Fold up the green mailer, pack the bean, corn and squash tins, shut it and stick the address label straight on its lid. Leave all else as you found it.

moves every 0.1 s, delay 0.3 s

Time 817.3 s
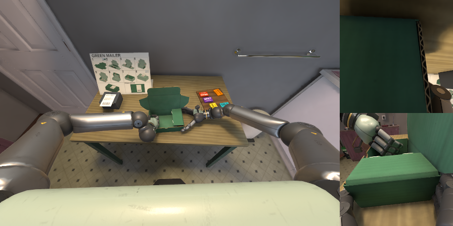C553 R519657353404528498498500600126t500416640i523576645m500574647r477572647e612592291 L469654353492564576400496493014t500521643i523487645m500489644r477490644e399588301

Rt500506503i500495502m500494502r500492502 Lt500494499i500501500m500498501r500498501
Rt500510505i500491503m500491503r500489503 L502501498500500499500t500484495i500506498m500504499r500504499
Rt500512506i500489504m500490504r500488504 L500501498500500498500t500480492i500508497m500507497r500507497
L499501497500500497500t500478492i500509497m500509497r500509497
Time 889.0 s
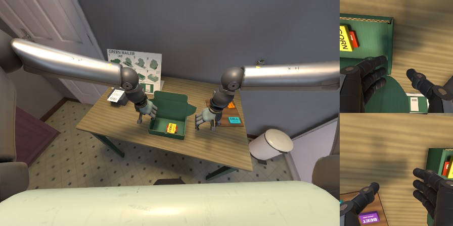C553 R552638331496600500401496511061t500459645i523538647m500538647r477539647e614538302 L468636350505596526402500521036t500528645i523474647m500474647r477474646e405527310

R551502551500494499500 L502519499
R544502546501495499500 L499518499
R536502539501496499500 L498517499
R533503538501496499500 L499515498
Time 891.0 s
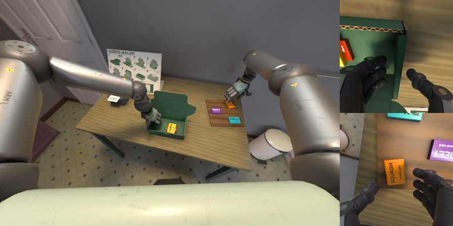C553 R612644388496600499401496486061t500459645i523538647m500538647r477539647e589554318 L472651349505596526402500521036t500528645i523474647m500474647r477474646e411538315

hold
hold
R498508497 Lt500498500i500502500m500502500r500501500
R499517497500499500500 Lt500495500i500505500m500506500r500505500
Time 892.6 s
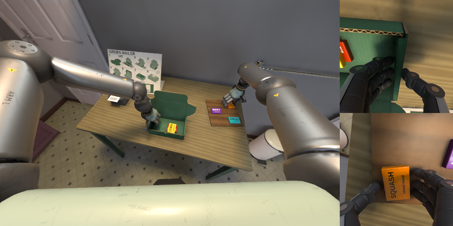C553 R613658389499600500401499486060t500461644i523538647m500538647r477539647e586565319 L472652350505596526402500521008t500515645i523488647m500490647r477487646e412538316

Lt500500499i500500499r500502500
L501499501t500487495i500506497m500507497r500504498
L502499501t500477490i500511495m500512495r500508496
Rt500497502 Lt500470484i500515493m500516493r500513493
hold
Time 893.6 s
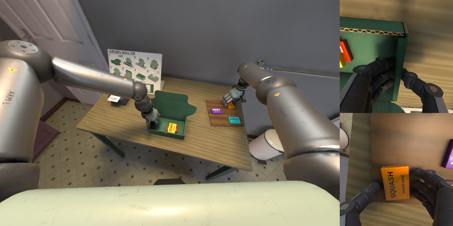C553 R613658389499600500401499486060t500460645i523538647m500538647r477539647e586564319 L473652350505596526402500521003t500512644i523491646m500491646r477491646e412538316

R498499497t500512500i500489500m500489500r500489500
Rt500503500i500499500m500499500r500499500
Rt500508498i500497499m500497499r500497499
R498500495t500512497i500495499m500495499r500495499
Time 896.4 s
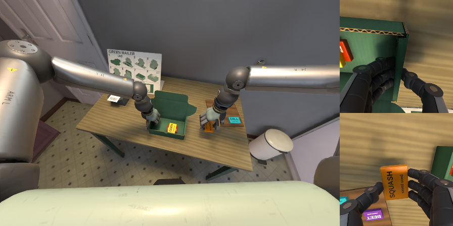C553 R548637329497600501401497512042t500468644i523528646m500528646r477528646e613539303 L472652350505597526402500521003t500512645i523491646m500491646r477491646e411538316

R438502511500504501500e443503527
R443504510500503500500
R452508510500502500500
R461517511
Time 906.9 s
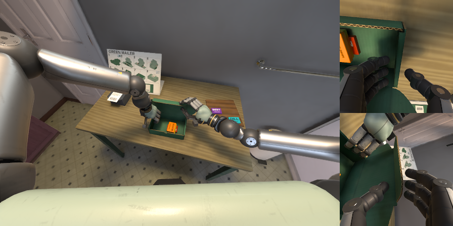C553 R519614345426517565508406534029t500477645i523525646m500523646r477521647e635573269 L472642348506597524402502519029t500524645i523478647m500477647r477479646e409533314

R531494483489500505500 L466487504477473480500e459516477
R533500492484502508500 L471489506477473480500
R535507500479503510500 L475492510477474481500
R537512506477503511500 L479492514478474481500
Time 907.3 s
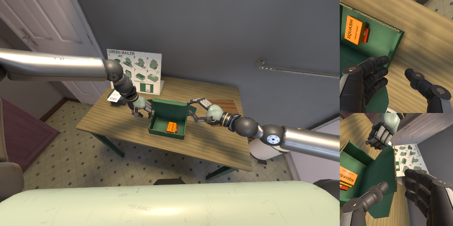C553 R529609338425526561512415551029t500476645i523523646m500523646r477523647e641562257 L461633348525597502405525483030t500525645i523477647m500477647r477477646e393532305

R535516508476504511500 L483494516478473481500
R528516509477504511500 L488495516478474481500
R517515508479503510500 L493495516478475481500
R507514507482503509500 L499496515480476482500
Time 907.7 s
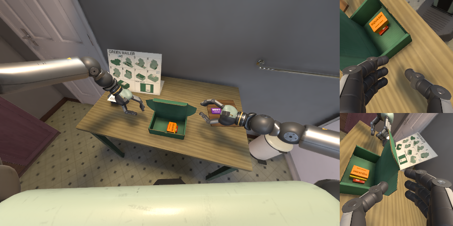C553 R547614339423533555529441575029t500476645i523523646m500523646r477523647e644555245 L452629354558580486435536433030t500525645i523477647m500477647r477477646e380544297

R501514507484503508500 L503497514481477483500
R498514506486502507500 L505498514482478484500
R496513506487502506500 L506499513482478484500
R495512505487503506500 L506499510482478485500
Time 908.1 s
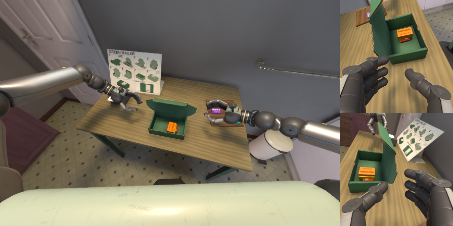C553 R552620342421536550539466586029t500476645i523523646m500523646r477523647e644556247 L451627361579560489468524408030t500525645i523477647m500477647r477477646e378553296

R495510504487503506500 L503499506488485490500
R495508502487502506500 L501499501496494496500
R497504501492501504500
hold
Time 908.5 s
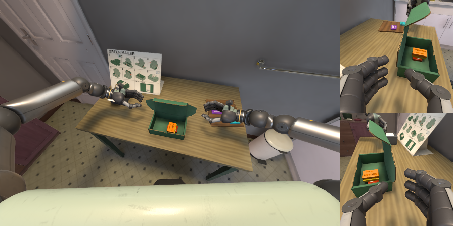C553 R550626344419537545544489589029t500476645i523523646m500523646r477523647e643559253 L454626366592539502502501400030t500525645i523477647m500477647r477477646e375568290

L500499499
R500499499500500500500
hold
hold
hold
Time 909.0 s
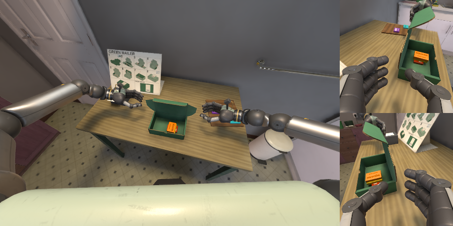C553 R549628345418538542546500589029t500476645i523523646m500523646r477523647e642561256 L454626367592538504504500400030t500525645i523477647m500477647r477477646e374570288

hold
R501500499 L500499498
hold
L499499498
R500499499
hold
R497499500 L502499498e501499501
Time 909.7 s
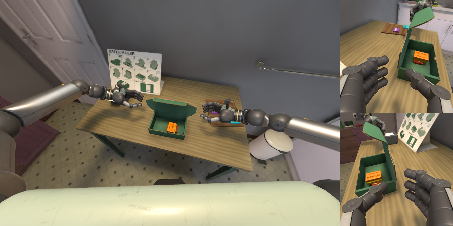C553 R549628345418538542546500589029t500476645i523523646m500523646r477523647e642561256 L454626367592538504504500400030t500525645i523477647m500477647r477477646e374570288

R491499501501500500500 L508499496502500499500e499500499
R485499503502500500500 L513499495503500499500
R481499504 L516500494503499499500
R479499504501500499500e495504516 L519499494503499499500
R480499504 L520499495
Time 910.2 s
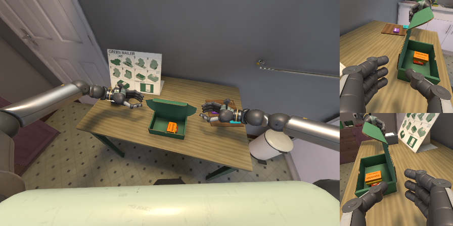C553 R547628346418537543546499589029t500476645i523523646m500523646r477523647e641562258 L456626366593537505504502400030t500525645i523477647m500477647r477477646e374570287

R481498504501500500500 L519499496
R483500503 L517499496
R488499502 L512499497
L506499498
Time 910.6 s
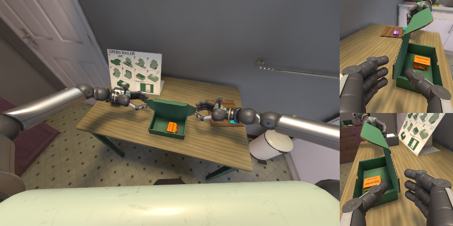C553 R538628349418537543546498589029t500476645i523523646m500523646r477523647e639565264 L464626364593536506505505400030t500525645i523477647m500477647r477477646e374573287

hold
hold
R500499499500501500500t500503500i500498501m500498501r500496500 Lt500497500i500503500m500503500r500502500
Rt500505500i500496501m500496501r500494500 L500499499500499500500t500495500i500506500m500505500r500504500
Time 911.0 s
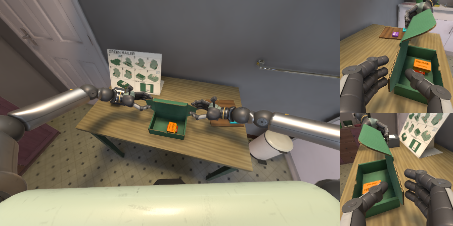C553 R534628349418537543546497589029t500476645i523523646m500523646r477523647e638566266 L469626363593536506505505400030t500525645i523477647m500477647r477477646e375574287

R500499499500501500500t500505500i500495500m500495500 L500499499500498500500t500495500
R500499499500501500500t500505500i500494500m500494500r500494500 Lt500495500i500506500m500505500r500504500
R499499498500502500500t500505500i500494500m500494500r500494500 L499499498500499500500t500495500i500506500m500505500r500504500
Rt500505500i500494500m500494500r500494500 L499500498500499500500t500495500i500506500m500505500r500504500
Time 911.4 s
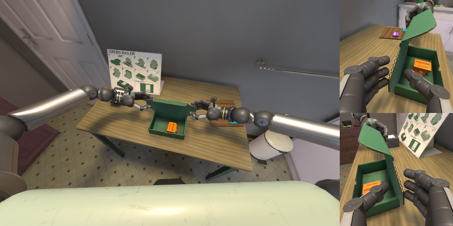C553 R534628349418537544547498588023t500479645i523520647m500520647r477518647e638566266 L469626363593536508506505400023t500521645i523482647m500481647r477480646e374574286

R499500498500501500500t500505500i500494500m500494500r500499500 L499500498500498500500t500495500i500506500m500505500r500504500
R499500499500501500500t500505500i500494500m500494500 Lt500495500i500506500m500505500r500504500
R499499498500501500500t500505500i500494500m500494500 L500499498500498500500t500495500i500506500m500505500r500504500
R500499498500501500500t500505500i500494500m500494500 Lt500495500i500506500m500505500r500505500
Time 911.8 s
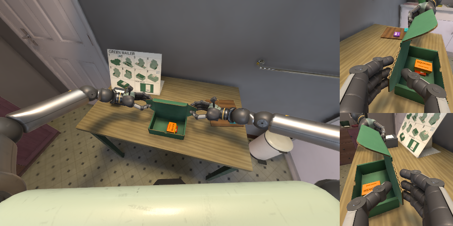C553 R534628349419537546548498587013t500484645i523514647m500514647r477514647e638566265 L468626363593536509508505400014t500517645i523487647m500485647r477484646e374574286

R500499499t500505500i500494499m500498499 L500499498t500495500m500505500r500505500
Rt500505500m500500499 Lt500495500m500506500r500505500
Rt500501499i500499499m500497499r500498499 Lt500499500m500502500r500501500
Rt500503498i500498499m500494499r500496499 Lt500497498i500503499m500502499r500501499
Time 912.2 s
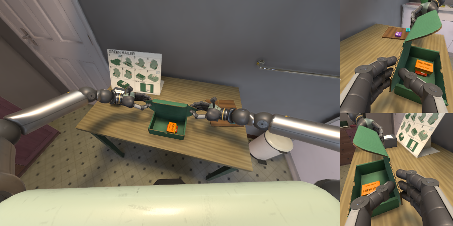C553 R534628349420537547550498587001t500489645i523507647m500508647r477515647e639566265 L468626363593536511510505401002t500511645i523494647m500491647r477488647e373575284

Rt500506496i500496498m500492497r500495498 Lt500494497i500505498m500503498r500503499
R500499498501502500500t500508496m500493497r500495498 L501499499500498500500t500491495i500505497m500504497r500504498
R498499497500509500500 L500499497500491500500t500492496m500504498
R497498495499517501500m500494498r500497499 L500499494500484500500t500491496i500505498m500504498r500504498
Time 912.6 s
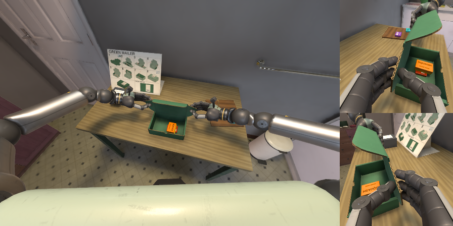C553 R534628349420537547550498587000t500490645i523506646m500508647r477513647e639566265 L468626363593536511510505401001t500510645i523495647m500492647r477489647e373575284

R495498493499520501500t500507497 L500499492499480499500t500492497m500505498
R495498493500521501500 L501499491499479499500r500505498
R494498494500521501500 L503499491499479499500e489502478
R493498494500521501500 L504499491500479499500e492502482
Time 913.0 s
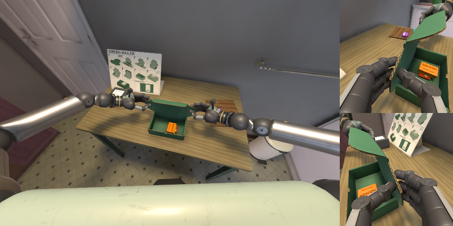C553 R533628348429537559564499577000t500491644i523505646m500508647r477512646e639567263 L468626362589536526526504404000t500509644i523495646m500492646r477489646e369576278

R491498494501523501500 L505499490501478498500e495506483
R490498493503524501500t500506498m500492497r500494498 L507500489502477498500
R489499493503523501500e459574512 L508500488502477498500t500494497m500507497r500508497
R490500494503523501500e445590499 L509501488502478498500
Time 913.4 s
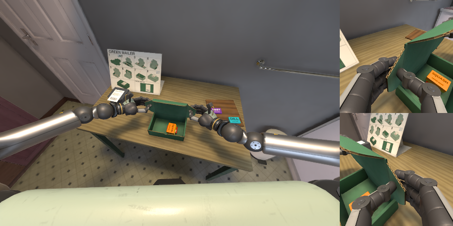C553 R532627346454536581587499550000t500492644i523505646m500509647r477514647e635577267 L469626359575535556559503419000t500508644i523495647m500491647r477488647e363578266

R491501495503522501500e430591487 L510501489503480498500
R492502495502520501500e424579478 L510501491502482498500t500495498i500508497
R492502497502518501500e424567461 L510501493502484498500
R493501499502517500500e422556449 L511500495502485498500t500494498m500506498r500505499
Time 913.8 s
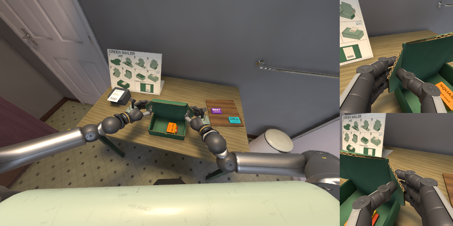C553 R528627344482533593598498520000t500492644i523506646m500509647r477513646e614610267 L470626356554531579582503443000t500508644i523494647m500492646r477489646e366586263

R493500500502518500500t500505498i500495498e416544448 L513500495501484499500
R491499502502519500500e409529456 L515499495501483499500e548557499
R488500503501520501500e405517464 L518500496500481499500e565565496
R488503499503517500500i500493498r500499500e427505470 L515503493503484498500e562554494
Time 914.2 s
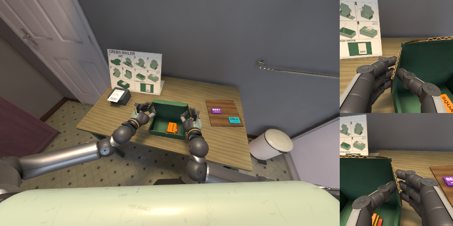C553 R526628343502532595600499498000t500492644i523506647m500508647r477511646e591630253 L473626355537528589592501461000t500509644i523494648m500492646r477490646e372597264

R491506492509511498500e465499472 L509507488509490497500i500510495r500501499e539532488
R494509485513505497500i500491496r500501500e495498470 L503511483513495498500e516516483
R494513483514500497500i500492496m500493497r500499499e508498470 L501515482513499499500
R495516484512498497500e511497471 L500517483512501499500
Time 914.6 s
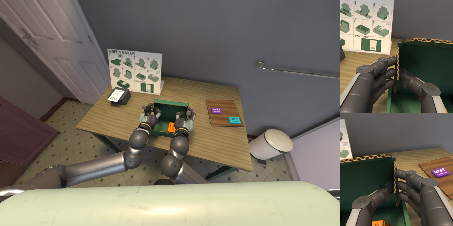C553 R522628343526528592596501473000t500491645i523508647m500508647r477509645e556638237 L477627353515525596599498485000t500509645i523493648m500492646r477492646e394619262

R496517486510497497500e510497473 L499519485511503500500i500508496r500501500
R498517489508496496500i500493498e509497478 L499519488509504501500
R498516492508496496500e509497484 L499518491508504501500
R498511496506497497500i500494499e506498492 L501514494505503501500
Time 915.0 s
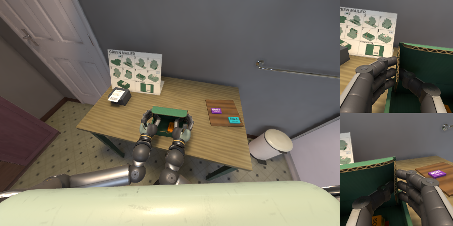C553 R520634337528509595596503471000t500491645i523508646m500508647r477509645e556637225 L475632347513506599599496487000t500509645i523494647m500493646r477491645e396623256

L502508498502502501500
R498502501 L503505500
L503504500
Lt500492496i500506499m500504498
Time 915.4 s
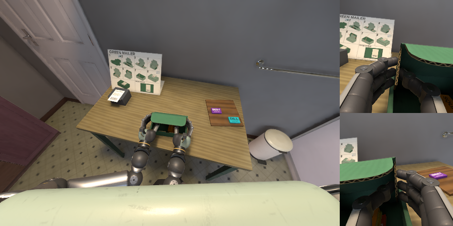C553 R521638334525498597597502475000t500491645i523508646m500508647r477509645e559636218 L474636344517495598598498483000t500510645i523495645m500493646r477491646e394623253

hold
Lt500496498i500503500m500502499r500501500
Lt500500501i500500499m500501500r500501500
L502504499t500501500i500500499m500499500r500499500
Lt500501500i500499500
L501502499m500499500r500498500
Lt500502500i500499500m500499500r500498500
